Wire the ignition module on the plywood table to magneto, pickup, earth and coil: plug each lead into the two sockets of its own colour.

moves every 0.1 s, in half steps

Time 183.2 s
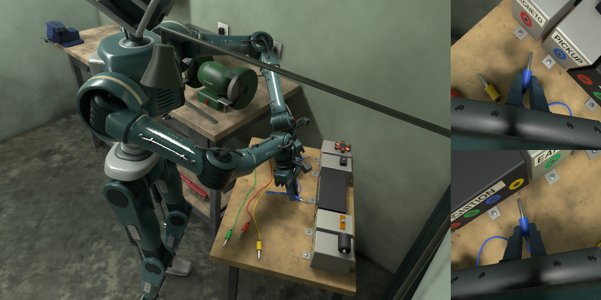C539 R564713452531593481449499414013e498642409 L577712502545588513527500404014e535620554

R511506529500464500500e501504506 L500502490500536500500e497510530
R514510518500468500500e502504507 L500500490500536500500e497514533
R515512509500476500500 L502500491500536500500
R510512503500484500500 L500500490498536499500
R506510499 L505504491498534499500
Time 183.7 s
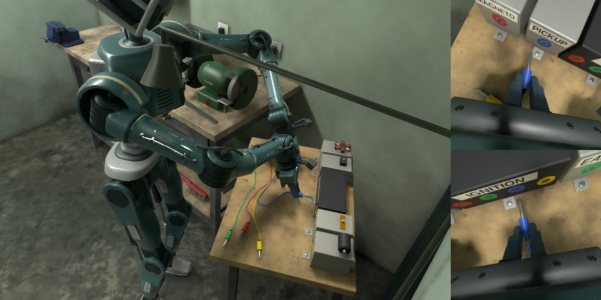C539 R567716457534593489473499404013e499643410 L578712499547588496492500400014e534622561

R504504498500498500500 L508512493500532500500
L511514496500524500500
L511512496500514500500
L507508498500508500500e500514500
hold
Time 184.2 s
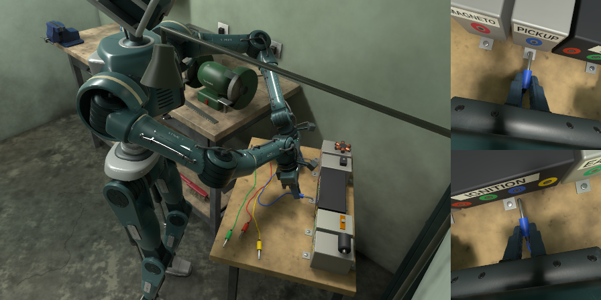C539 R568717456534593490474499403013e499643410 L580715498546588487473500404014e534623562

hold
hold
hold
R507502498 L511502496
R514502495 L522502492499498502500
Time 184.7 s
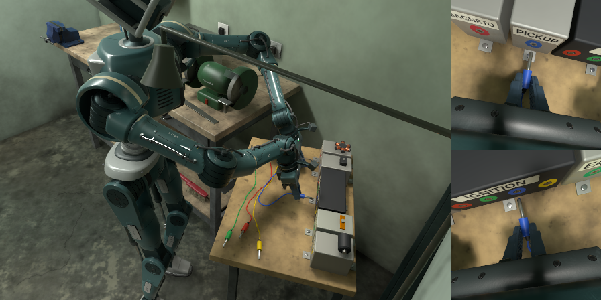C539 R568717456534593490474499403013e499643411 L581716497546588487473500404014e534624562

R516502495 L520502490
R514500495 L515500494
R512500497 L512500497
R511500496 L512500497
R507500498
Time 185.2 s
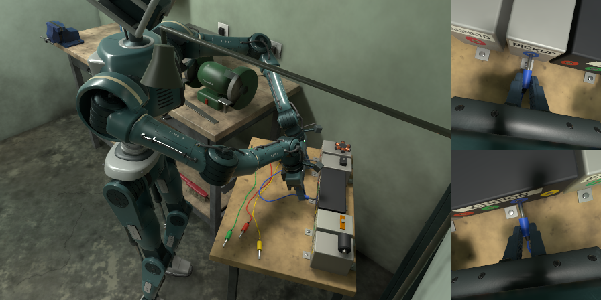C539 R572717455534593490474499403013e499643413 L585716496545588487474499403014e535625559

R503500500500500500500
L500498500
hold
R501500498 L503500500
R511500496 L511500496
R522500492 L521498493
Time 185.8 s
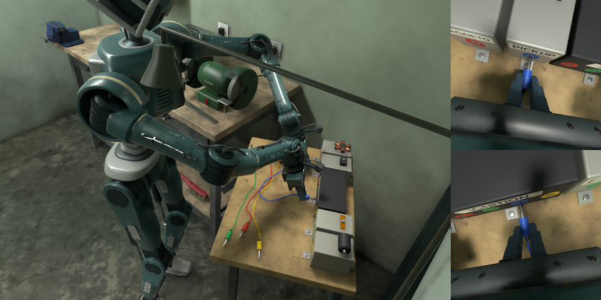C539 R573717455534593490474499403013e500643413 L586716495545588487474499403014e535625559

R530500488500500497500 L531498493501500496500
R537498481498502493500 L542496492499500492500
R543500480 L547494491
R540498481 L545494491
R547500478496500492500 L553494490
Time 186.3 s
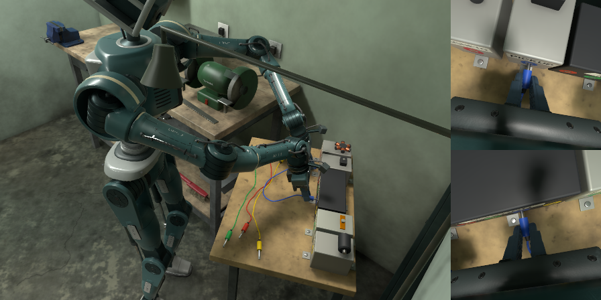C539 R576717454533594490474499403013e500644418 L589716495544589488474500403014e535626555

R551500476 L557494488496500489500
R551500476 L556494490
hold
R543500477
hold
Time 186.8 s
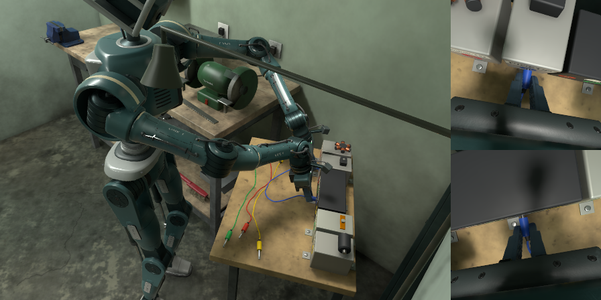C539 R578717454533594489474498403013e501644420 L591716494545589487474500404014e535627554

hold
R541498476 L545494491
R541498476497502488500 L546494493
R544498476 L546494493
R547498475 L546494493
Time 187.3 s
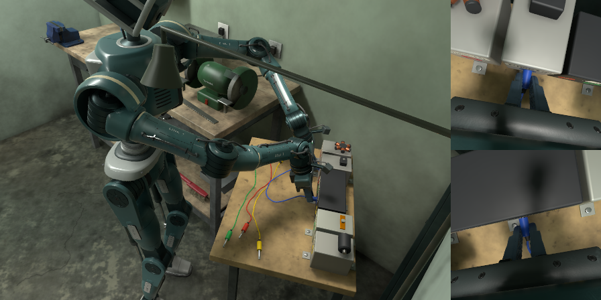C539 R579717453534594490474499403013e501644420 L592716494545589487474500404014e535627554

L546494493
hold
hold
R532498482498502493500 L535496494499498492500
R521498489499502494500 L521498496499498494500
R509500495500502497500 L510498497498500496500
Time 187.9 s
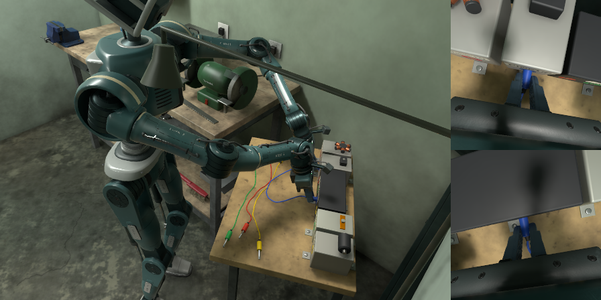C539 R579717453534594490474499403013e501644419 L592716494545589488474500404014e535627555

R500500500501500498500 L500500500498500499500
R500500500500500500500 L498500499
R500500500 L498500499
hold
hold
hold
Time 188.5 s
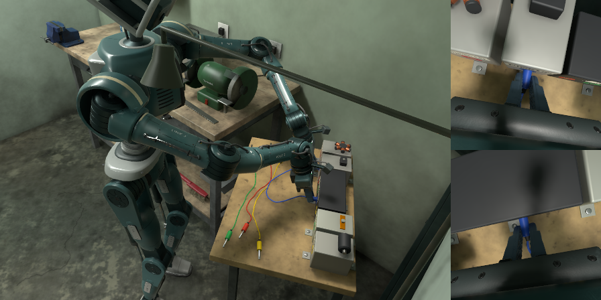C539 R579717453534594490474499403013e501644418 L592716494545588487474500404014e535626556

hold
R498500503
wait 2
R498500503500500500512 L497500500500500500512
hold
L500500500
hold
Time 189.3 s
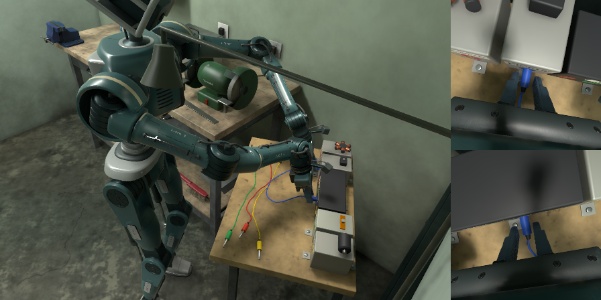C539 R578717454534594490474499403025e501644418 L592716494545588487474500404026e535626556

R501500498
R501500498
R500496500 L497496500
R494490501 L494488501
R486478502500504500500 L488478506500496500500e501480508
